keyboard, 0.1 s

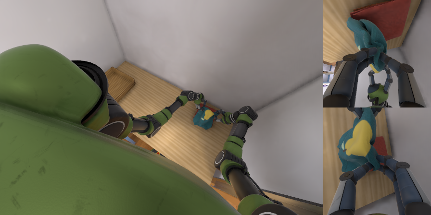R 444 815 353, -18 77 61, 56 -43 71, 0, tips 0 -12 144, 12 6 146, -12 2 146. L 344 814 412, 51 82 -26, 71 -23 66, 2, tips 0 11 144, 12 -8 146, -12 -8 146. Base. Camera 1007, 0 89 45, 100 0 0

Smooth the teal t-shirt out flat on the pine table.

R> d1 w1 L> w1 x2
